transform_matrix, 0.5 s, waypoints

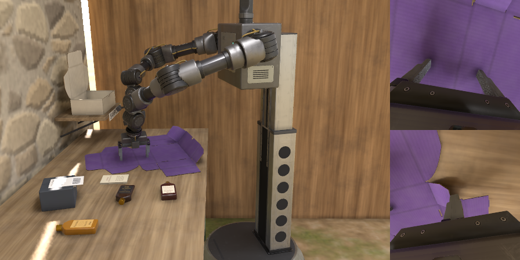R 547 -213 60, 0 -2 -100, 8 -100 2, 0. L 581 10 17, 3 -34 -94, -100 -8 0, 110. Base. Camera 654 1682 617, -20 -94 -28, -98 22 -2
right matrix: 0.997 0.079 -0.005 0.547 0.079 -0.997 -0.021 -0.213 -0.007 0.020 -1.000 0.060; gripper: 0.000
left matrix: 0.079 -0.996 0.028 0.581 -0.937 -0.084 -0.338 0.010 0.339 0.000 -0.941 0.017; gripper: 0.110
base: 0.000 0.000 0.000

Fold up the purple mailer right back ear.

right matrix: 0.996 0.084 -0.008 0.544 0.084 -0.996 -0.004 -0.152 -0.008 0.003 -1.000 0.063
left matrix: 0.081 -0.996 0.027 0.582 -0.936 -0.085 -0.340 0.010 0.341 0.002 -0.940 0.009
base: 0.000 0.000 0.001
